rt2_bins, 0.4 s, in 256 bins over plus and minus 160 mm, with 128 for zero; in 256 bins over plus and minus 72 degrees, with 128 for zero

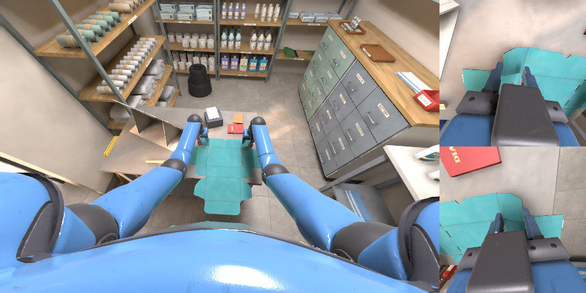R 663 -145 53, 16 10 -98, 0 -100 -10, 44. L 663 148 52, 16 -9 -98, 0 -100 9, 44. Base. Camera 99 4 856, 54 3 -84, 6 -100 0

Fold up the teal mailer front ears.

0 128 115 125 133 128 128 135 128 141 125 123 128 128 135 128 128 128
